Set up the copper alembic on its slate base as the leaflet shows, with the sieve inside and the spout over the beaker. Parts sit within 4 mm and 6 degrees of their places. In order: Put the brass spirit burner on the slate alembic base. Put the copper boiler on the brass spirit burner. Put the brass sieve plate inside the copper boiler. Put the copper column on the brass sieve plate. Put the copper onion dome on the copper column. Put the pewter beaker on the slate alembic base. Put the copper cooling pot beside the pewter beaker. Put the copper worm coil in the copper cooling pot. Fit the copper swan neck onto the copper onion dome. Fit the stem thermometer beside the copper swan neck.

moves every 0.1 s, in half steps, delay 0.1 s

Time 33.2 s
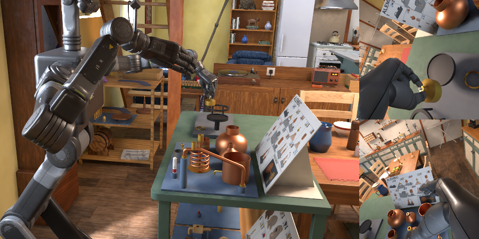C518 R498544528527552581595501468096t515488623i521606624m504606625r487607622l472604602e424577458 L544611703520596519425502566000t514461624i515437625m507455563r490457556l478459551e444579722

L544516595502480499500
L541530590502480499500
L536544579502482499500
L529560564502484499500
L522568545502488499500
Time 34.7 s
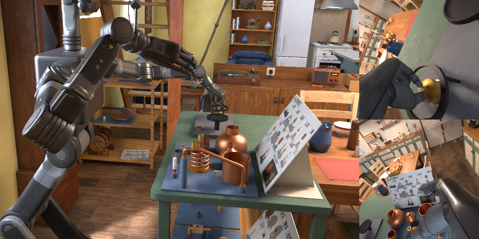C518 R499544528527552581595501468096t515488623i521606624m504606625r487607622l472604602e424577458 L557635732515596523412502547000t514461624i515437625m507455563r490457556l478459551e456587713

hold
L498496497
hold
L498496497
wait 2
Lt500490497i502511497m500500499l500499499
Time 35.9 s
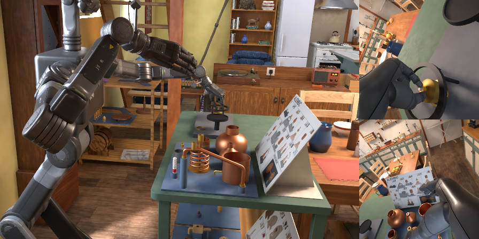C518 R499544528527552581595501468096t515488623i521606624m504606625r487607622l472604602e424577458 L556636732515597521412504547000t514461624i516437625m507455562r490457556l478458551e455588714

L496506500497500499500
L497508499
L499508498
L499510498
L499506498
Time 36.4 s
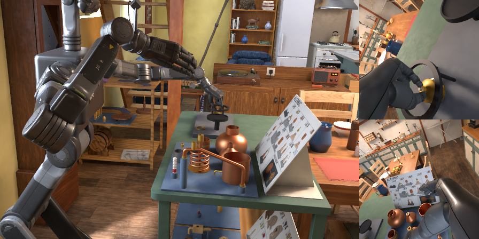C518 R499544528527552581595501468096t515488623i521606624m504606625r487607622l472604602e424577458 L556638732516597520412505547000t513461624i516437625m507455562r490457556l478458551e455589713

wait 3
Lt502492497i501508497
Lt500497499i500503499
Lt500501500i500499500
L497496499t500501500i500499500
L499494498t500502500i500498500
L500486500t500503500i500498500
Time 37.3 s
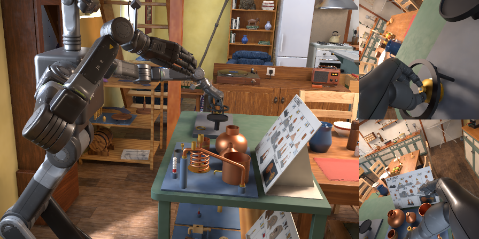C518 R499544528527552581595501468096t515488623i521606624m504606625r487607622l472604602e424577458 L555639732515597520412504547003t513463624i515435625m507455562r490457556l478458551e455589713

L500464500t500507500i500494500m500501502r500501501l500501501
L498442497500502500500t501515500i500489500m500501506r500503503l501503503e496472512
L499426479500504500500t501519500i500485500m500500507r500502506l501503506
L499426458502506499500t501520500i500483500m500500506r500501506l501501504
L503442427502510499500t501519500i500482500m499500506r500500503l500500502
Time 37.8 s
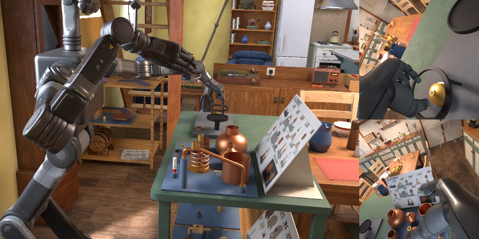C518 R499544528527552581595501468096t515488623i521606624m504606625r487607622l472604602e425577458 L556625728516597520413505549030t514482625i515419625m507456569r490460561l478461556e453583716

L502466402502514499500i500489500r500500502l500500502
L504480386502518499500i500497500m500500503r500500502
L504486386503518498500i500502500
L505488385502516499500i500503500r500500502l501500502
L503490385502516499500r500500502
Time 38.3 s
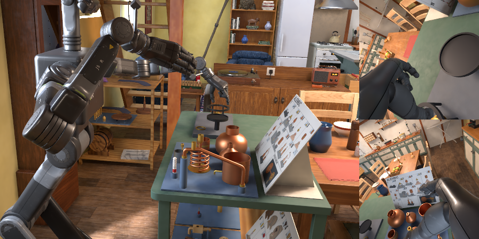C518 R499544528527552581595501468096t515488623i521606624m504606625r487607622l472604602e425577458 L557620702520596520420504561047t515495625i515410625m507456574r490460564l478461558e454584716

L503490385501516497500
L504490386501518497500l500500501e524502482
L504490386502518499500
L503490385502516499500
L503494385502516499500
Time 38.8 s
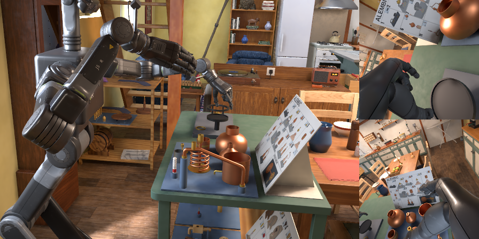C518 R499544528527552581595501468096t515488623i521606624m504606625r487607622l472604602e424577458 L558618673524595518430504572047t515495625i515411625m507456574r490460566l478461559e460586710

L505492388502516496500
L504492386503518498500
L501494386502518499500
L502496387502516499500
L503496389501516497500
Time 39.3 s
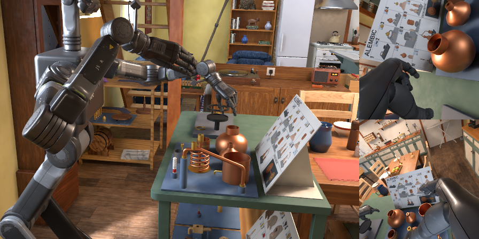C518 R499544528527552581595501468096t515488623i521606624m504606625r487607622l472604602e424577458 L559617644528595516441503581047t515495625i515411625m507456574r490460566l478461559e471588699

L503498389502516496500e543500444
L502502392503516498500
L502504406502514499500
L500510429500512500500
L499506461
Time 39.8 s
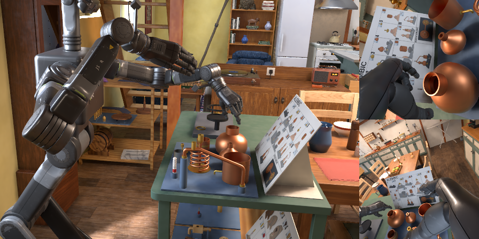C518 R499544528527552581595501468096t515488623i521606624m504606625r487607622l472604602e424577458 L560618619531594514452502588047t515495625i515411625m507456574r490460566l478461559e480589685

hold
L497498502499500498500
L498498504
hold
hold
hold
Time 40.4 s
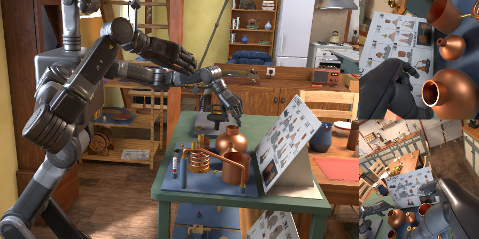C518 R499544528527552581595501468096t515488623i521606624m504606625r487607622l472604602e424577458 L561619617532594514453503588047t515495625i515411625m507456574r490460566l478461559e481589684

L498498504
hold
hold
hold
L498508504
L496518505
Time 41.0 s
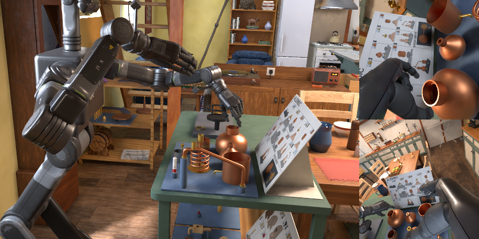C518 R499544528527552581595501468096t515488623i521606624m504606625r487607622l472604602e424577458 L561619617532594514453503588047t515495625i515411625m507456574r490460566l478461559e480590685

L494528506
L496532505
L498528504
L498520504499500498500
L497510502
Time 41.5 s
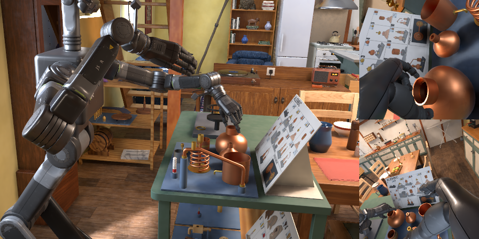C518 R499544528527552581595501468096t515488623i521606624m504606625r487607622l472604602e424577458 L560626618532594514453503588047t515495625i515411625m507456574r490460566l478461559e479593685

hold
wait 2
Lt500496500i500505500
hold
Li500505500
Lt500497500i500505500
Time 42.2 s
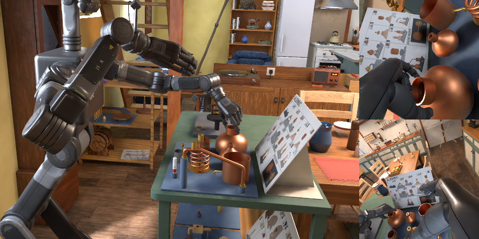C518 R499544528527552581595501468096t515488623i521606624m504606625r487607622l472604602e424577458 L560627618532594514453503588041t515492625i515416625m507456574r490460566l478461559e479593685

Lt500497500i500505500
Lt500497500i500505500
Lt500497500i499500500
Lt500497500i500499500
Lt500496500
Lt500496500
Lt500501500
Lt501489499i501513499m500500499r500500499l501500499
Lt502476495i502526495m500500497r500500497l501500497
Lt503465491i504534491
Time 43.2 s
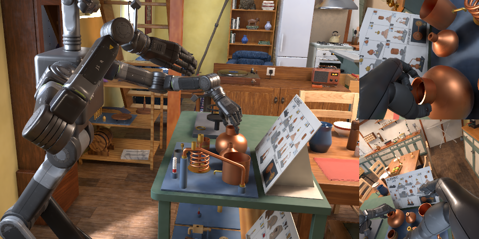C518 R499544528527552581595501468096t515488623i521606624m504606625r487607622l472604602e424577458 L560627618532594514453503588032t515485624i515421625m507456573r490460565l479461558e479593685

L498490504m500500497r500500497l501500497
L497476507500498500500t503465490i504535490m500500497r500500497l501500497
L498456515500494500500m500500497
L498438527499492498500m500500497r500500497l500500498
L496426543500490500500m500500497r500499497l500500498
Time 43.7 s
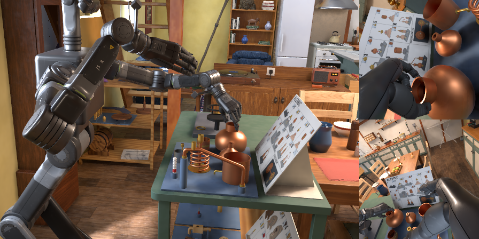C518 R499544528527552581595501468096t515488623i521606624m504606625r487607622l472604602e424577458 L560620621532594515450503587030t516484624i518421625m507456568r490460560l479461554e479591687

L495420560500488500500
L496422576500484500500m500500497r500499498l500499498
L496434590500484500500e478464547
L496446602500484500500m500499498r500499498
L496456609500484500500
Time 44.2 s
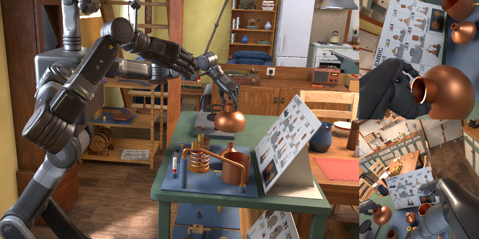C518 R499544528527552581595501468096t515488623i521606624m504606625r487607622l472604602e424577458 L560604640530594519440503580031t515484624i518421625m507456564r490459557l479460552e474582697

L492464611500484500500m500499499l500499499
L494472613500484500500t504465490r499499499
L495476615500482500500
L495482615500482500500
L495484615500484500500
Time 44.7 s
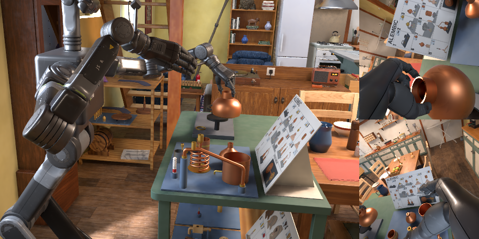C518 R499544528527552581595501468096t515488623i521606624m504606625r487607622l472604602e424577458 L559598669527594523429504570031t517484625i517421625m507455563r490458556l478459551e465579708

L495488615501484502500e465482531
L495492615501484502500
L495494615500482500500
L495498615502482499500
L494500613502484499500
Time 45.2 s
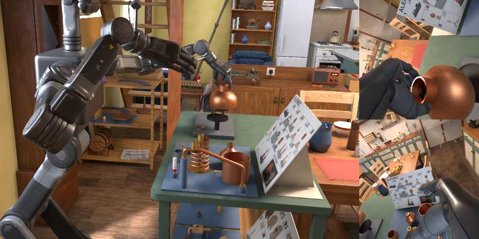C518 R499544528527552581595501468096t515488623i521606624m504606625r487607622l472604602e424577458 L558597698523594526419503559031t517484625i517421625m507455563r490458556l478459551e457576715

L492508611502484499500
L494514610500484500500
L495518600500484500500
L496518583500486500500
L496518562502490499500
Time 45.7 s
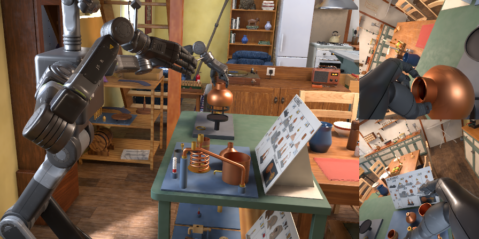C518 R499544528527552581595501468096t515488623i521606624m504606625r487607622l472604602e424577458 L557602725519594529412503548031t517484625i517421625m507455563r490458556l478459551e454577717

L496514543502492499500
L496508524
L496500509
L498496501
hold
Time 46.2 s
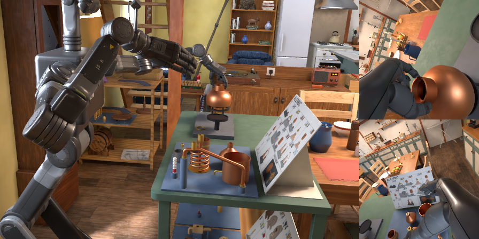C518 R499544528527552581595501468096t515488623i521606624m504606625r487607622l472604602e424577458 L557605732518594530410503544031t517484625i517421625m507455563r490458556l478459551e454577717

L498494497
hold
hold
L495494496
hold
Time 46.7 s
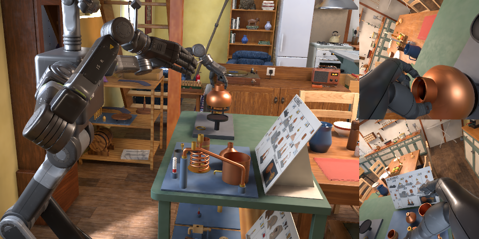C518 R499544528527552581595501468096t515488623i521606624m504606625r487607622l472604602e424577458 L557605731518594530410503544031t517484625i517421625m507455563r490458556l478459551e454577717

L497492495
hold
hold
hold
L497500499
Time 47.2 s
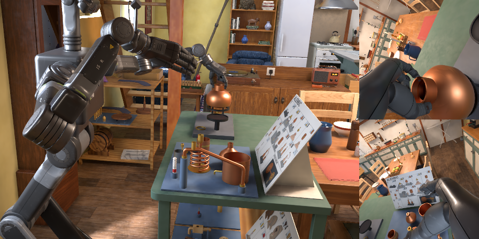C518 R499544528527552581595501468096t515488623i521606624m504606625r487607622l472604602e424577458 L557605731518594530410503544031t517484625i517421625m507455563r490458556l478459551e454577717

L497504499
L497508499
L497506499
L497510499
L496512498
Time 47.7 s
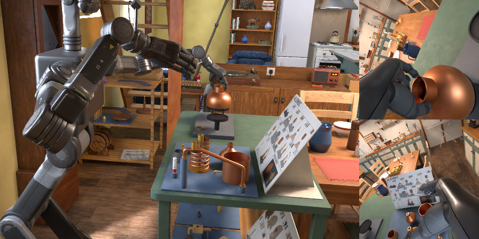C518 R499544528527552581595501468096t515488623i521606624m504606625r487607622l472604602e424577458 L557608732518594530410503544031t517484625i517421625m507455563r490458556l478459551e453578717

L496508498
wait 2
L499498498t502482497i500518497
Lt501500500i500501500
L499496498t500501500i500499500
Lt500501500i501498500
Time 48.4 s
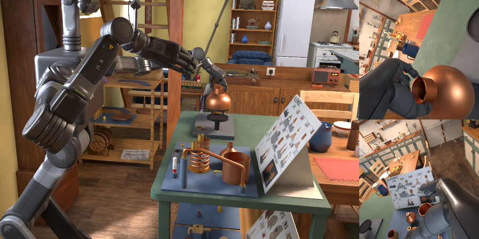C518 R499544528527552581595501468096t515488623i521606624m504606625r487607622l472604602e424577458 L557609731518594530411503545035t517486625i517419625m507455563r490458556l478459551e453579717

Lt500501500i500498500
Lt500502500i500498500
L497494499t499510499i499492500m500501504r500500503l500500502
L497490499t499511499i499491500m500502507r500501504l500501503
L499482498t499507500i498494500m500502507r501503504l501502506
L499474498t499502500i498499500m500500506r500501505l500501504
L499466498m500500505l500500503
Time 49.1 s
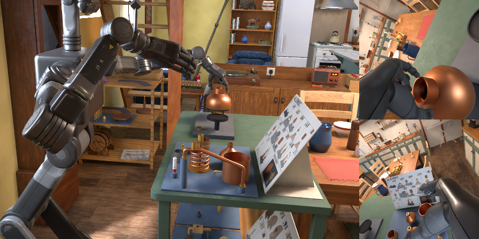C518 R499544528527552581595501468096t515488623i521606624m504606625r487607622l472604602e424577458 L557607731518594530410503545049t516497624i516409626m507457570r490460560l478461555e454578717

L499462498r500500504l500500503e507478500
L499470498i500501500r500500502l501500502e504484500
Lr500500502
Lr500500502l501500501
hold
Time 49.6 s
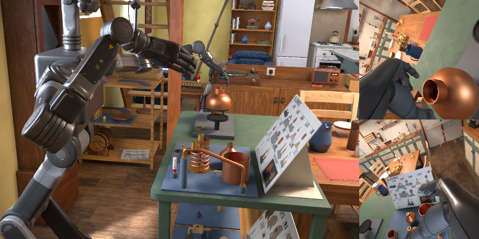C518 R499544528527552581595501468096t515488623i521606624m504606625r487607622l472604602e424577458 L557601731518594530410503544047t515496624i515411626m507457574r490460565l479460559e454575717

hold
hold
hold
L500498500
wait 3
L487498468498506501500t500497500i500502500
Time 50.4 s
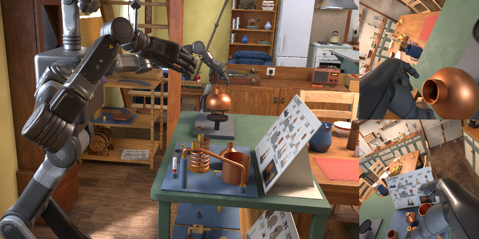C518 R499544528527552581595501468096t515488623i521606624m504606625r487607622l472604602e424577458 L557601731518594530411503545047t515496624i515411626m507457574r490460566l479461559e455575717

L474500436498512501500t500491500i500507500
L463504412500518500500t500487500i500511500
L458506404500520500500t500488500i500511500
L456510397498522501500t500490500i500512500
L455512396498522501500t500491500i500512500
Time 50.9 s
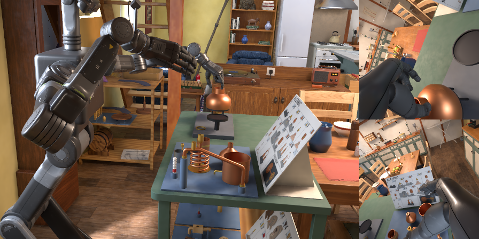C518 R498544528527552581595501468096t515488623i521606624m504606625r487607622l472604602e424577458 L549603711522594527418503557027t515482624i515424626m507457574r490460566l479461559e446577721

L458514396498522501500t500492500i500506500
L458516396499522503500t500502500e484496508
L457518395498522504500t500493499i501511498m500500499r500500499l500500499
L458516396497520502500t500499500i500503500m499500500r500500499l500501500
L458518396498522501500t501494499i501506499
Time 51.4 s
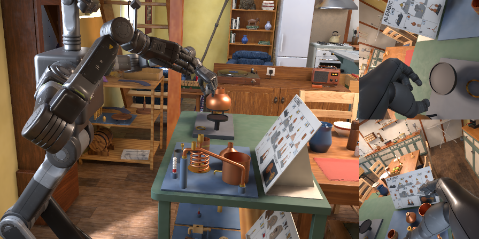C518 R498544528527552581595501468096t515488623i521606624m504606625r487607622l472604602e424577458 L538607684525594522430502571012t515474624i516437625m507457573r490460566l479461559e442577723

L459518398498522501500t501484496i502514496m500500498r500500498l500500498
L459520398498522501500t500499500i500497500m500500501r500500501l500499500
L459520398498522501500i499493501r500500501l500500501
L460522400499522503500
L459522398499522503500t500504501i499496501
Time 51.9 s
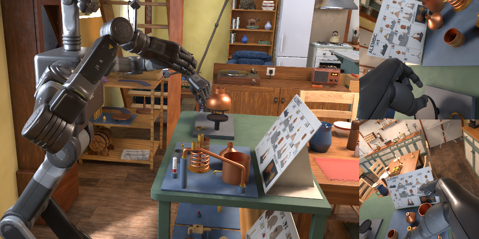C518 R498544528527552581595501468096t515488623i521606624m504606625r487607622l472604602e424577458 L528613659528595516445502583011t515472624i516434625m506457575r490460566l478461560e445581721

L459524398498522501500
L459526398498520501500e532522480
L457528399498520501500
L458528401498522501500
L461532401498522501500
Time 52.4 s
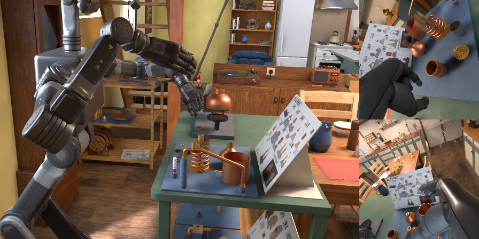C518 R498544528527552581595501468096t515488623i521606624m504606625r487607622l472604602e424577458 L517620633530595510461502592013t515473624i515433626m506457575r490460566l478461560e454587714

L462536403498522501500
L462544406498522501500
L463548412498520501500
L471550436498518501500
L483546461500514500500
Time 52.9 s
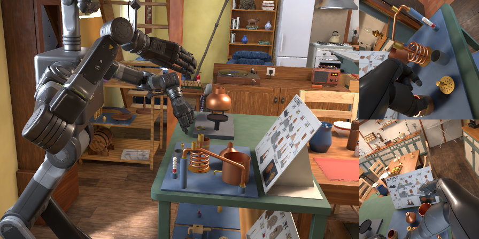C518 R499544528527552581595501468096t515488623i521606624m504606625r487607622l472604602e424577458 L509631610530595504478503597013t515473624i515433626m506457575r490460566l478461560e462598703

L492530484
hold
hold
hold
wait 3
L500500504
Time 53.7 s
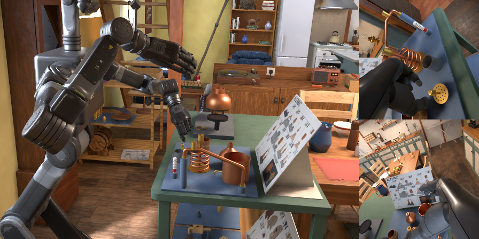C518 R499544528527552581595501468096t515488623i521606624m504606625r487607622l472604602e424577458 L508635608530595504481502598013t515473624i515433626m506457575r490460566l478461560e463600702

hold
hold
L499498503
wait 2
L498506501498500501500
L498516501
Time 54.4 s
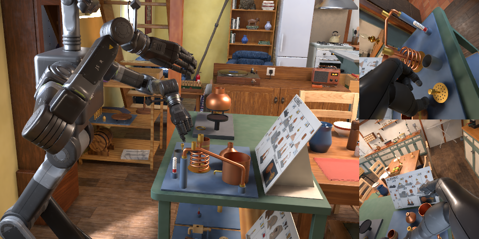C518 R498544528527552581595501468096t515488623i521606624m504606625r487607622l472604602e424577458 L508635608530595503481503598013t515473624i515433626m506457575r490460566l478461560e462600702

L498528501
L499532503499500498500
L499526503
L499518503
L498508501
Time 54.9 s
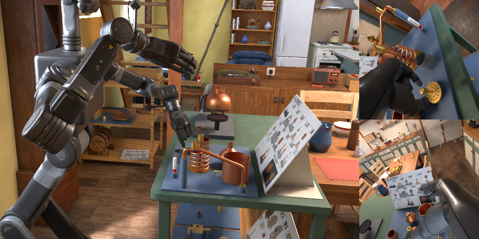C518 R498544528527552581595501468096t515488623i521606624m504606625r487607622l472604602e424577458 L508642609530595503481504598013t515473624i515433626m506457575r490460566l478461560e460603702

hold
hold
Lt500497500i500503500
Lt500495500i500505500
Lt500495500i500506500
Lt500496500i501506500
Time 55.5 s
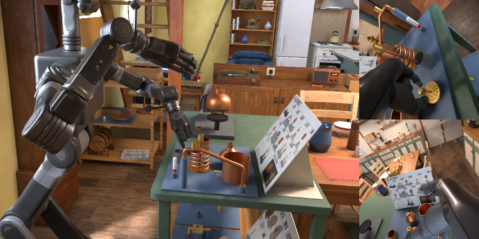C518 R498544528527552581595501468096t515488623i521606624m504606625r487607622l472604602e424577458 L508642609530595502481504598007t515469624i515437626m506457575r490460566l478461560e460603702

Lt500496500i501506500
Lt500496500i501506500
Lt500496500
Lt500498499i500504498
Lt500494498i501508497m500500498r500500499l501499498
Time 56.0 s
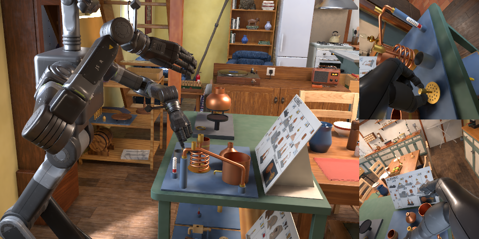C518 R498544528527552581595501468096t515488623i521606624m504606625r487607622l472604602e424577458 L508642608530595502481504598002t515467625i516442626m506457575r490460566l478461560e460603702

Lt501490496i502512495m500500497r500500497
Lt501488496l501500497
L498494501t501490497i501509497m500500497r500500497l501500497
L499486503t500494499i500505499m500500497r500500497
L503476508500498500500t500495499i500504499m500500497r500500497l500500498
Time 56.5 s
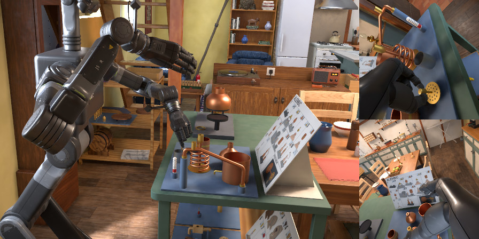C518 R499544528527552581595501468096t515488623i521606624m504606625r487607622l472604602e424577458 L508641609530595502481504598001t515466624i516443625m506456571r490460562l479461556e460603703

L504466514500496500500m500500497l500500498
L509454525498492501500i501505498m500500497r500499498l500499499
L515444538498488501500l500499499
L521432555500484500500
L527426568500482500500
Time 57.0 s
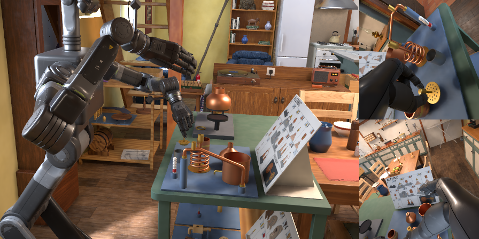C518 R499544528527552581595501468096t515488623i521606624m504606625r487607622l472604602e424577458 L511630616530595504473504596002t515467624i516443625m506456567r490459560l479460554e459596707

L533424581500480500500
L535432589501480502500
L536438593501480502500
L537442595500482500500
L539446599502480499500e467458530
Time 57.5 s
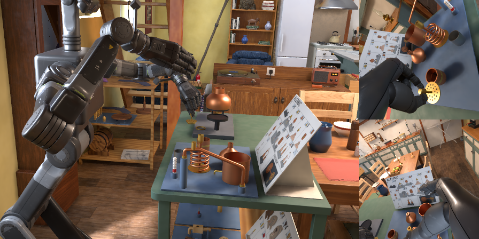C518 R499544528527552581595501468096t515488623i521606624m504606625r487607622l472604602e424577458 L519613638528595509457504590002t515467624i516443625m506456567r490459559l479460554e452585716

L539450599502480499500
L539454599500480500500
L540456600500480500500
L542456599500480500500
L542458599501480502500
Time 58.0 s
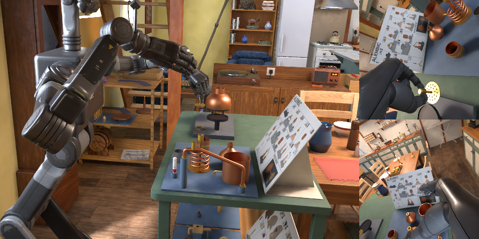C518 R498544528527552581595501468096t515488623i521606624m504606625r487607622l472604602e424577458 L530601663526595514442504582002t515467624i516443625m506456567r490459559l479460554e446578721

L541462602501480502500
L542464604502480499500
L541466602502480499500t502494498r499499500
L541468602502480499500t502493498i501507498r499499499
L542470604500480500500t501494498i500505498m500499499l500500499
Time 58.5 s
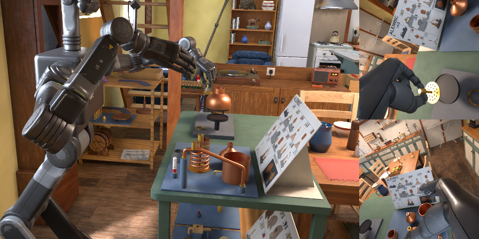C518 R498544528527552581595501468096t515488623i521606624m504606625r487607622l472604602e424577458 L540593689523595519429503570002t516466624i516443625m506456567r490459559l479460554e446575721

L541474606502480499500t501493498i501507498r500499499e519486493
L541480606502480499500t500492498i501508498m500499498r500499499l500499499e522484491
L543486605502480499500t500491497i501509497m500500498r500499498l500499499
L540500600502480499500t501490497i502510497m500500498l500499499
L537514592502482499500t501488496i502511496m500500498r500499498l500500499
